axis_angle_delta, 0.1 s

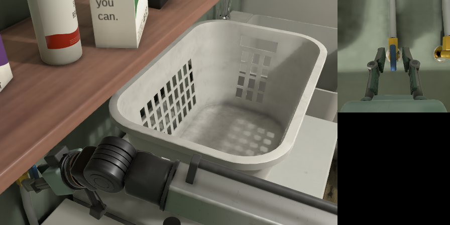R 1210 162 175, 85 0 -53, 0 100 0, 33. Base. Camera 727 507 730, 37 -71 -60, -89 -46 -1

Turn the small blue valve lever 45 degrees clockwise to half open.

position: 0.0 0.0 0.0; gripper: 0.0
base: 0.0 0.0 0.0
